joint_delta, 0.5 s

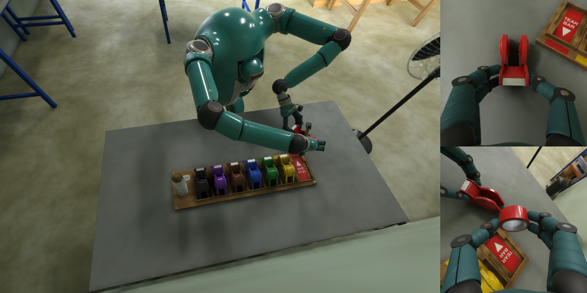R joints 94 54 -87 78 141 -44 -9, 576 -44 140, 9 75 -66, 86 28 44, 44, tips 0 -31 145, 12 30 146, -12 31 146. L joints 103 35 -107 122 -142 81 36, 457 42 41, 68 2 -73, 2 -100 0, 38, tips 0 28 145, 12 -27 146, -12 -27 146. Torso joints 473. Base. Camera 645 -653 879, -37 34 -87, 65 76 3

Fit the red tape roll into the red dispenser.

R368436623545499530759485t500521494i500484496m500481495 L499500499499501497499485t500477492i500520494m500521493 B500500500
